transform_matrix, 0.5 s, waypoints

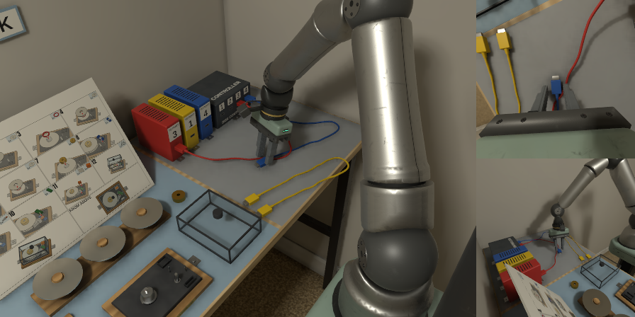R 461 -227 28, 6 20 -98, 95 -30 0, 30. Base. Camera -43 452 725, 51 -58 -64, -78 -63 -5
matrix: 0.298 0.953 0.063 0.461 0.932 -0.304 0.198 -0.227 0.208 -0.001 -0.978 0.028; gripper: 0.030
base: 0.000 0.000 0.000

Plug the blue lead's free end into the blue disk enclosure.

matrix: 0.298 0.953 0.064 0.461 0.932 -0.305 0.197 -0.227 0.207 0.001 -0.978 0.020; gripper: 0.000
